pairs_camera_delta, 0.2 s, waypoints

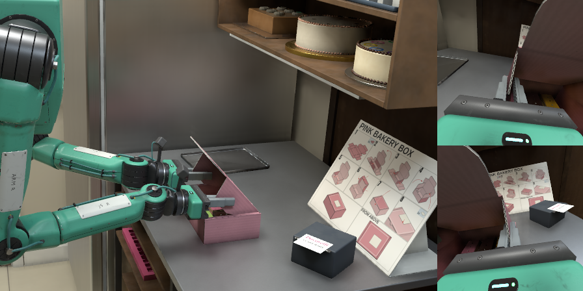R 27 144 1602, 93 1 36, 34 33 -88, 2. L -34 83 1774, 94 2 35, 32 34 -88, 14. Base. Camera 794, 5 -94 -34

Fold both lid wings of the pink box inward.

R: position x=+2 y=+4 z=+1 rotation rx=-0.3 ry=-0.3 rz=+1.1 grip=-2 | L: position x=-7 y=+4 z=+0 rotation rx=-0.4 ry=-0.6 rz=+1.5 | base forward=+0 left=+0 turn_left=+0.0
